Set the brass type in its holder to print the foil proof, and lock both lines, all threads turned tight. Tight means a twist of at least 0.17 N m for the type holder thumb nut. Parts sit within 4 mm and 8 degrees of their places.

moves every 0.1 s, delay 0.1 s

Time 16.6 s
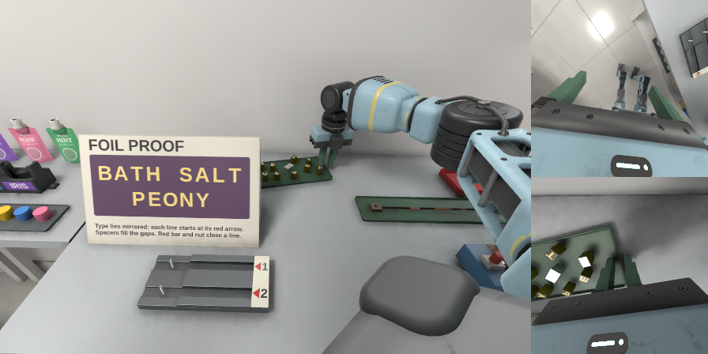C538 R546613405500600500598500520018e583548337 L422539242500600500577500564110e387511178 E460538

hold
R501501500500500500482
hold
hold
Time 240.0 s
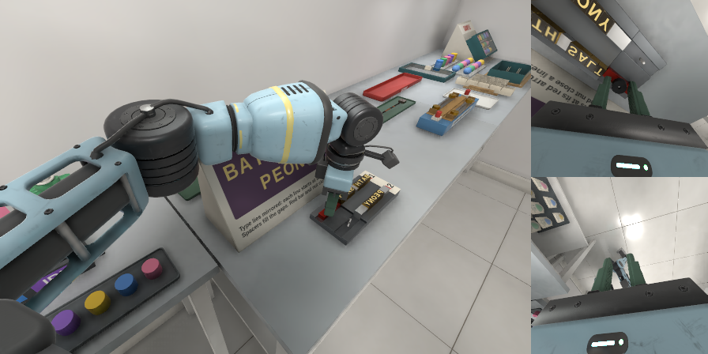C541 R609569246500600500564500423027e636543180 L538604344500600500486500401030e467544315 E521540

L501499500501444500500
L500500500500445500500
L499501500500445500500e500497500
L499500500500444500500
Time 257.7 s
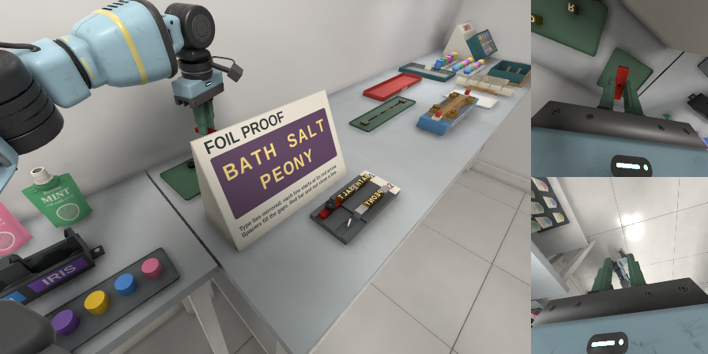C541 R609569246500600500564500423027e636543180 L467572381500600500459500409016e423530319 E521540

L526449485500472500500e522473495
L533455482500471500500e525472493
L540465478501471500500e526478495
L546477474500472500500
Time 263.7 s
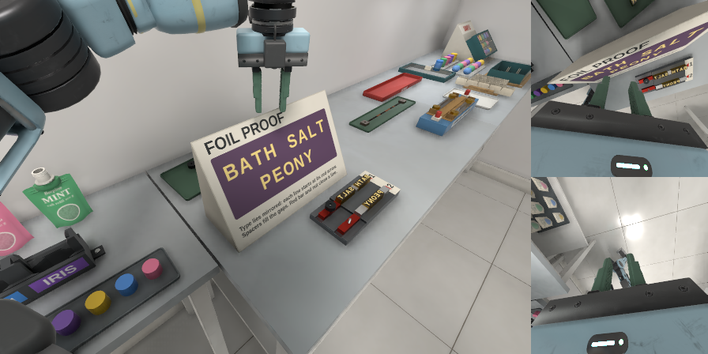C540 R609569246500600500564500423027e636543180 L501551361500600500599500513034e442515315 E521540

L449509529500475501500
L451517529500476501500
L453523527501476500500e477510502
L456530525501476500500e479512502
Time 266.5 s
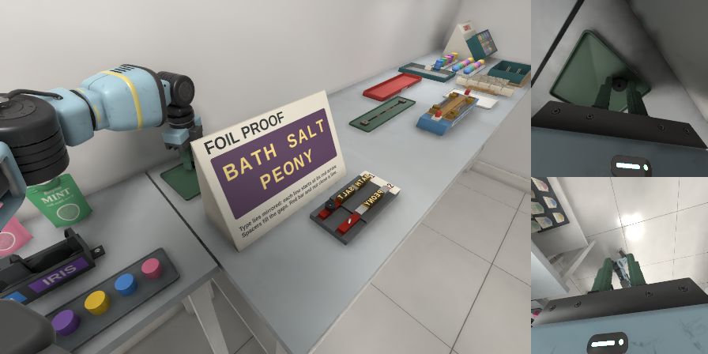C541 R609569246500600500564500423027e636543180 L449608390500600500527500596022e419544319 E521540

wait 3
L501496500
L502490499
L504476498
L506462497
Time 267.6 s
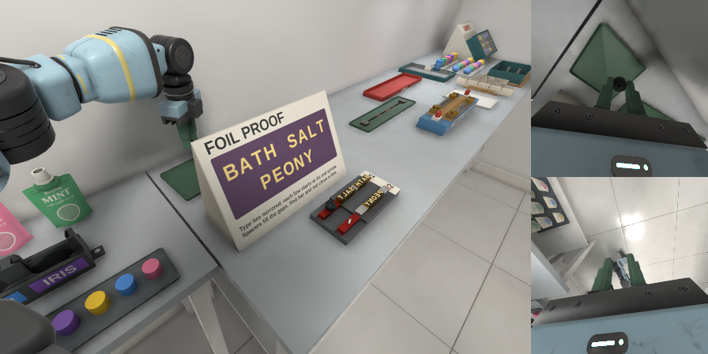C540 R609569247500600500564500423027e636544180 L454583388500600500525500597022e420530318 E521540

L523448487499498501500
L527450486499498500500
L531454483500498500500
L535458480500497500500
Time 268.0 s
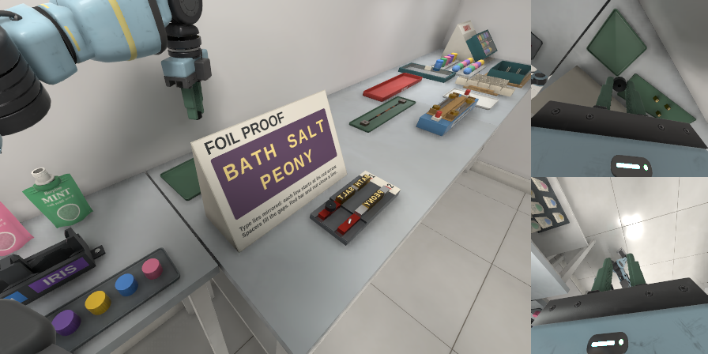C541 R609569246500600500564500423027e636543180 L464561382500600500522500597022e426520316 E521540

L540466478500497500500e521480495
L544472476500498500500e522482494
L547481474500498500500e523486495
L549489472500498500500
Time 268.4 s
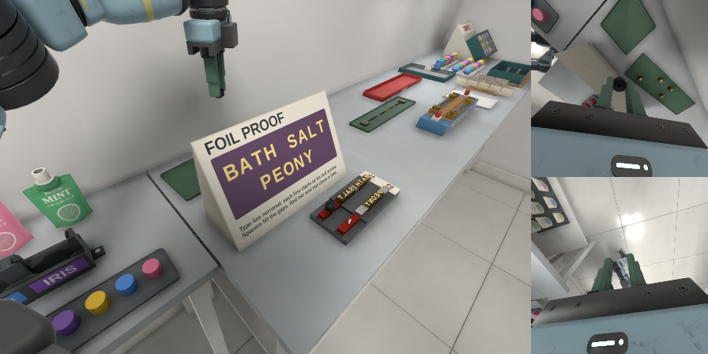C540 R609569246500600500564500423027e636544180 L482547371500600500519500598022e436512314 E521540

L550498472500498500500
L550505472500498500500
L549513473500498500500e524501498
L548519473500498499500e524503499
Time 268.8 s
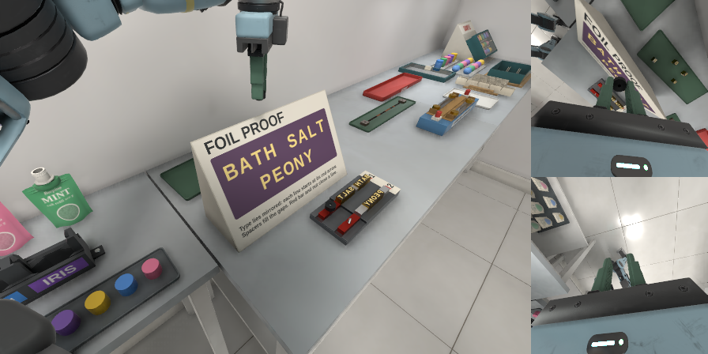C541 R609569246500600500564500423027e636543180 L504546359499600500516500599022e446511313 E521540

L546526474500498499500e525507500
L544531475500498500500e525510499
L540534478500498500500e524513499
L538538479500498499500e523516500
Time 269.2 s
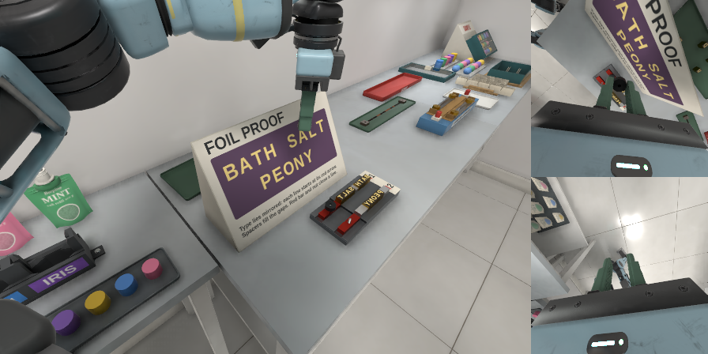C541 R609569247500600500564500423027e636544180 L524559347499600500512500599022e457516313 E521540

L535543480500498499500e524518500
L532545482500498500500
L528548484500499500500
L524549486
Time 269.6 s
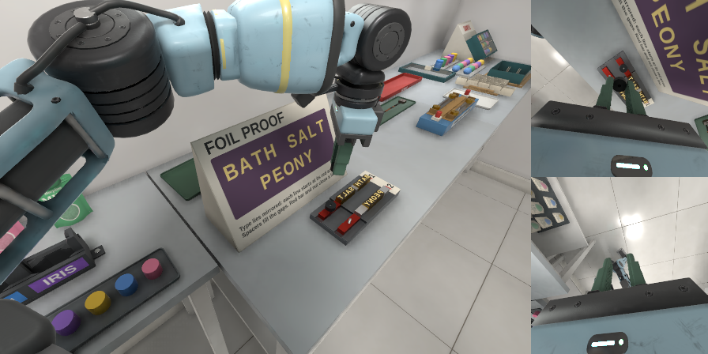C541 R609569246500600500564500423027e636543180 L538577339499600500509500600022e468525312 E521540

L518546489
L513539493e512519498
L508525496500498500500e508509497
L504513498500497500500e503504498
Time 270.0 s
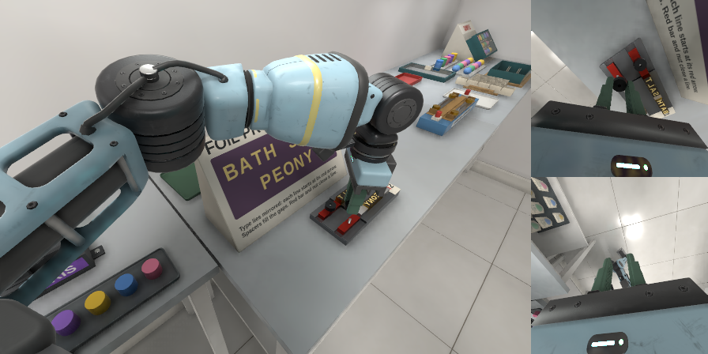C541 R609569246500600500564500423027e636543180 L546596335499600500509501600022e473533311 E521540

Le500504500
hold
hold
hold
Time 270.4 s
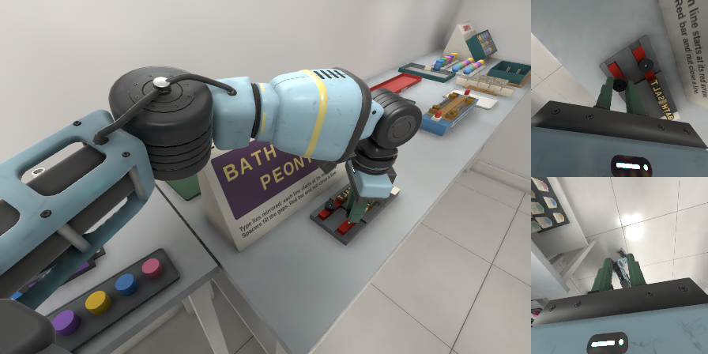C541 R610569247500600500564500423027e636544180 L546598335500600500507500600022e474534311 E521540

L500503499
L500505499
L500506500
L500505500
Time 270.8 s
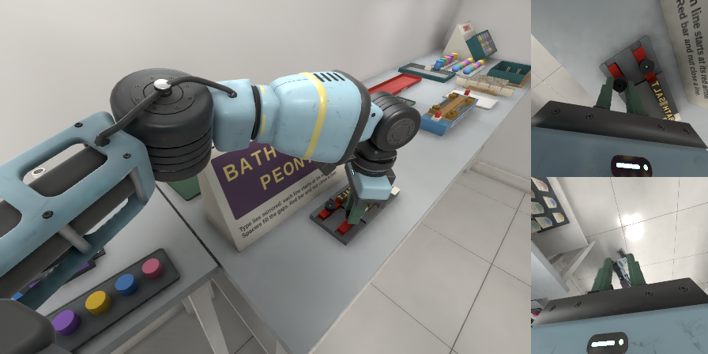C541 R609569247500600500564500423027e636544180 L546600334500600500507500600022e474535312 E521540

L500505500
L500505500
L500504500
L500503500
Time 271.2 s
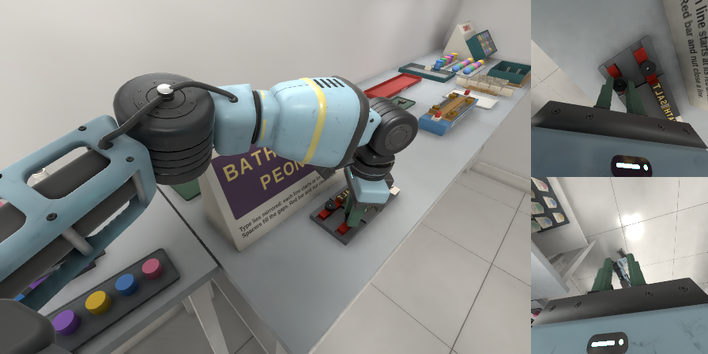C541 R610569247500600500564500423027e636544180 L546602335500600500507500600022e474536312 E521540

hold
hold
L500502499500500500500
hold
hold
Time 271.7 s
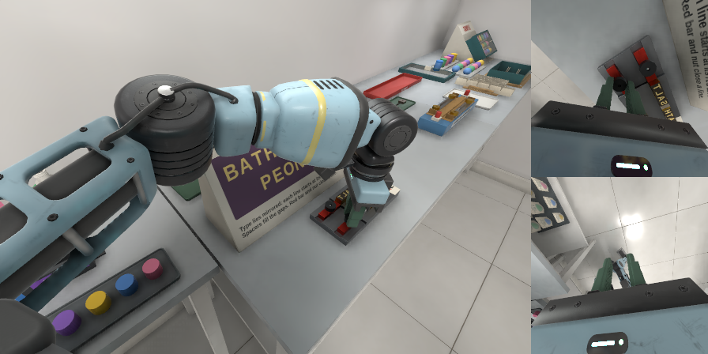C541 R610569247500600500564500423027e636544180 L546602335500600500507500600022e474536312 E521540

L500502499500514500500
L500501500500531500500
L500501500499545500500e500501500
L500501500499553500500
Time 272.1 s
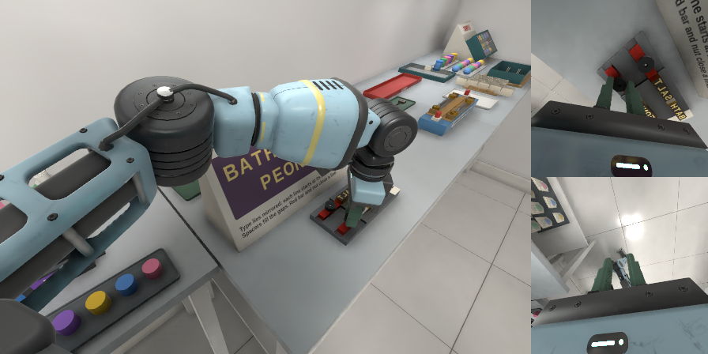C541 R610569247500600500564500423027e636544180 L546602335500600500528500596022e474537312 E521540

L500501499499558500500
L500501499499559500500e499504501
L500501499499558500500
L500501499499558500500
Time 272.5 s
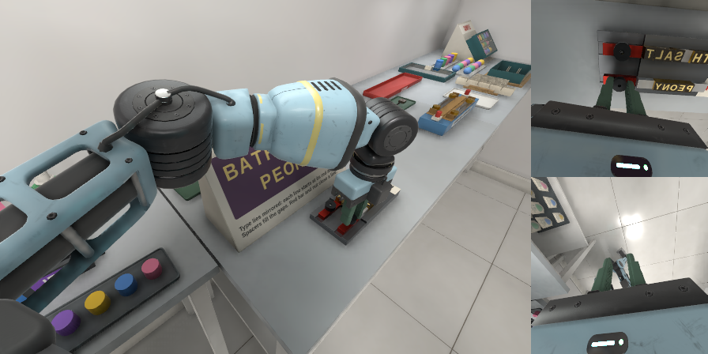C541 R609569246500600500564500423027e636543180 L546602335500600501594500533022e473538312 E521540

L500501499499558501500e501505500
L500501499499559501500
L500502499499558501500e501501499
L500502499499558501500
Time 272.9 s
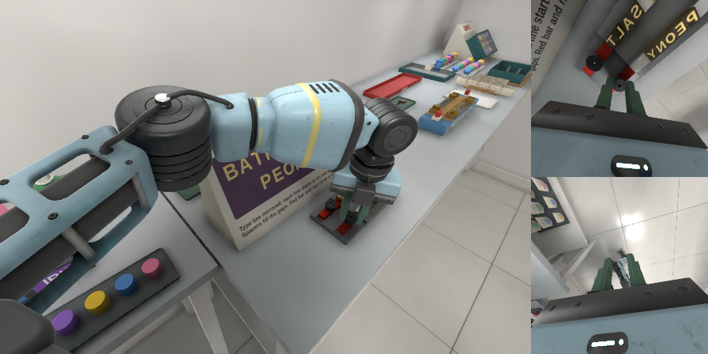C541 R609569246500600500564500423027e636543180 L547602335501600501586500449022e473540312 E521540

L500502499499558501500
L500502499499559501500e501505500
L500502499499559501500
L500502499499558501500e501501499
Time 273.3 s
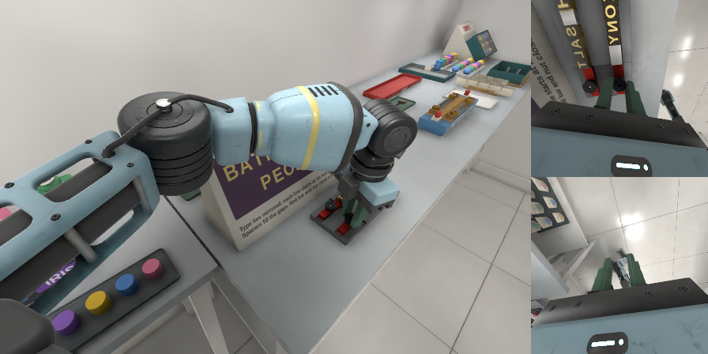C541 R609569246500600500564500423027e636544180 L547602335500600501516501401022e473541313 E521540

L500502499499558500500
L500502499499559500500
L500502499499558501500e502504500
L500502499499558501500
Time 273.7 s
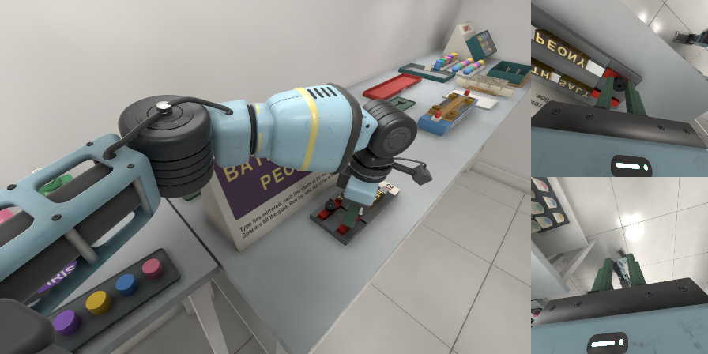C540 R610569247500600500564500423027e637544180 L547602335500600501434501425022e473542313 E521540

L500502499499558501500e501500499
L500502499499559500500
L500502499499559500500
L500502499499558501500
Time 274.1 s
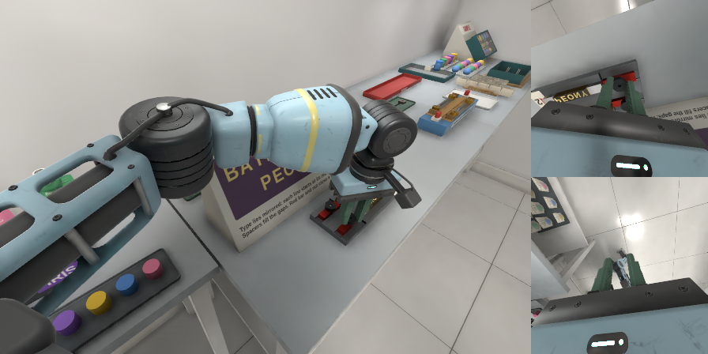C540 R610570247500600500564500423027e637544180 L547602335501600501400501502022e472544313 E521540

L500502499499558501500e501501500
L500502499499556501500
L500502499499547501500
L500502499499536501500
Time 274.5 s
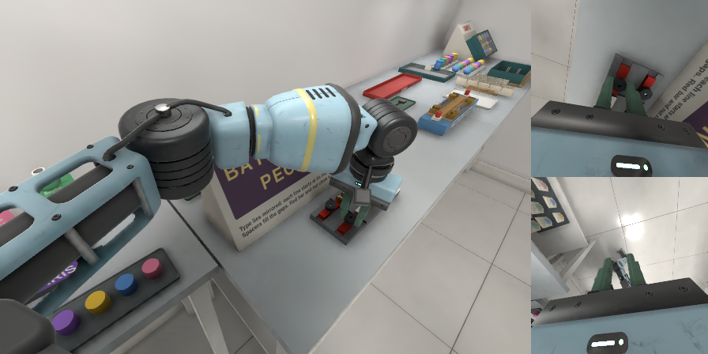C541 R609569246500600500564500423027e636543180 L546602335500600501435500576022e472544313 E521540

L500502499499520500500
hold
hold
L500502499499500500510
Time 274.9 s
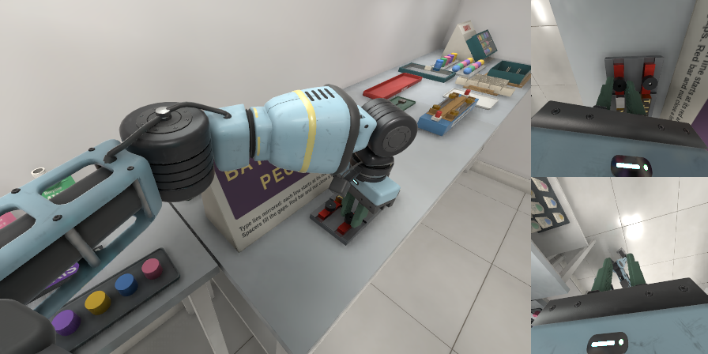C541 R609569246500600500564500423027e636543180 L546602335500600501456500590022e472544313 E521540

L500502499499500500508
hold
hold
L500499500500497500500
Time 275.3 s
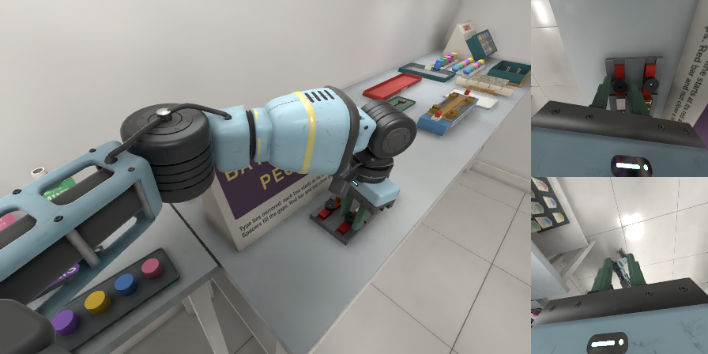C541 R609569246500600500564500423027e636543180 L546602334500600500456500590030e472544313 E521540

L500501500500486500500e502497500
L500503500501472500500
L500502501501459500500
L500500501500449500500e502498500
